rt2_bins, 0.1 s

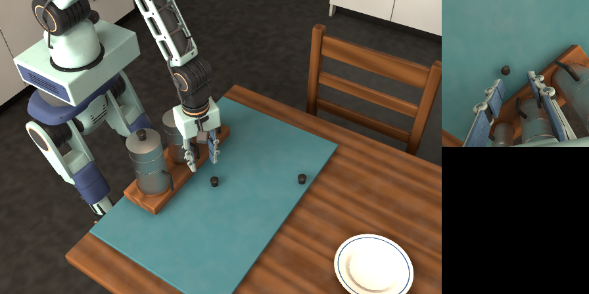R 459 -27 130, -1 0 -100, -48 -88 0, 46. Base. Camera 1032 -655 1090, -43 53 -74, 82 57 -7

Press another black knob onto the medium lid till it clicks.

0 131 133 116 128 128 122 170 128 128 128
